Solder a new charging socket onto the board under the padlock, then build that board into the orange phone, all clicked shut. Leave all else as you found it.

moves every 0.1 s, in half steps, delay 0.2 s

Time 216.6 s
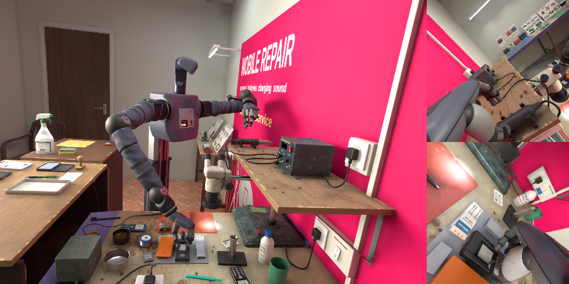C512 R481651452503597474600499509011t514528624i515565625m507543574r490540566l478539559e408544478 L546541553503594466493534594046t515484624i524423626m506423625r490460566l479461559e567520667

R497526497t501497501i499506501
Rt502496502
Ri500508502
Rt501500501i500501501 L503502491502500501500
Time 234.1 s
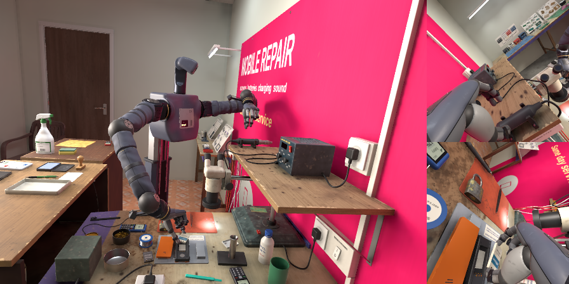C512 R477644456549587492519499598031t515515624i516577626m506545562r490543556l478542551e415549478 L546542552503594467492534594046t515484624i524423626m506423625r490460566l479461559e567520667

R497512490497468501500
R498516493497476501500
R497518495498484499500
R498512499498492499500
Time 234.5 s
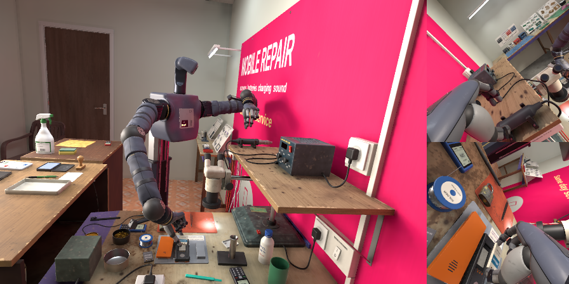C512 R477646455550587504495499600031t515515624i516577626m506545562r490543556l478542551e426556479 L546542552503594467492533594046t515484624i524423626m506423625r490460566l479461559e567520667

hold
hold
R501504498501500498500
R503508499504500495500
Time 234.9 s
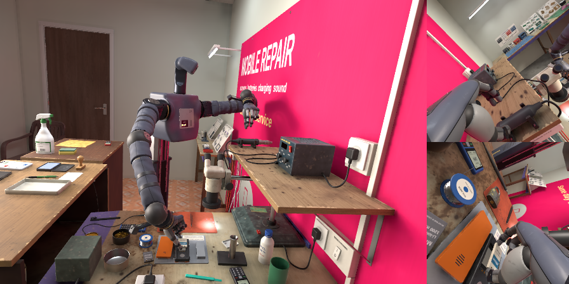C512 R476649454550587506489500599031t515515624i516577626m506545562r490543556l478542551e428558480 L546542552503594467492533594046t515484624i524423626m506423625r490460566l479461559e567520667

R502512501504500495500
R499514502
hold
hold
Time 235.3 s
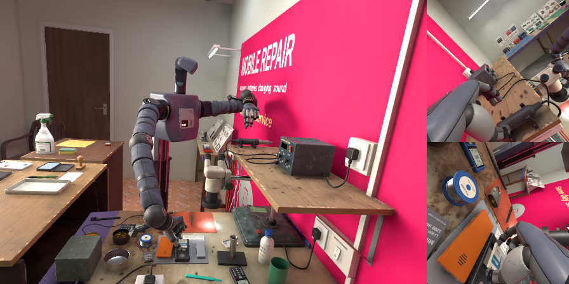C512 R477650454552585507489498599031t515515624i516577626m506545562r490543556l478542551e430563482 L546542552503594467492533594046t515484624i524423626m506423625r490460566l479461559e567520667

Rt503516498
hold
Rt503513499i501488498
Rt501504500i500496500
Rt500499500i500501500
Rt500498500i500502500
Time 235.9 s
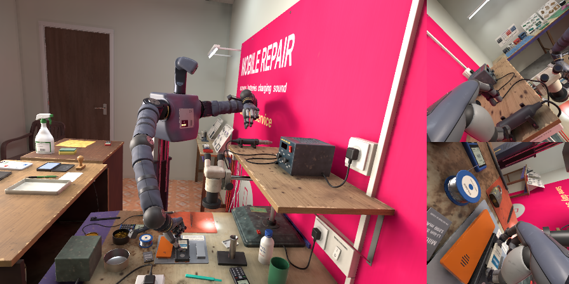C512 R476651454552585507489498599032t514515624i516577626m506545562r490543556l478542551e430563482 L546542552503594467492534594046t515484624i524423626m506423625r490460566l479461559e567520667

Rt500496500i500503500
Rt500495500i500504500
Rt501495500i500505500m500499505r500500503l500498504
Rt502496500m500498507r500499504l500499503
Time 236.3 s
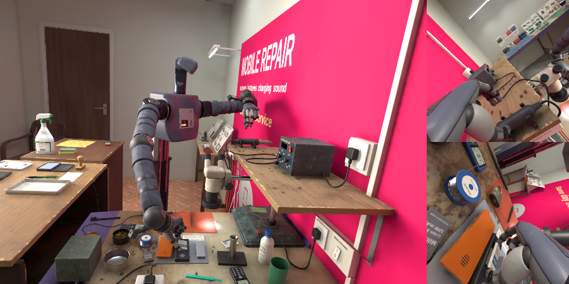C512 R476651454552585507489498599035t513512624i515580626m506545562r490543556l478542551e430563482 L546542552503594467492534594046t515484624i524423626m506423625r490460566l479461559e567520667

Ri500503499m500499508r500498507l501498506
Rt503498500i500501499m500500506r500499504l500500503
Rt503500500i500499500m500500506r500499506l501499505
Rr500500502l500500502
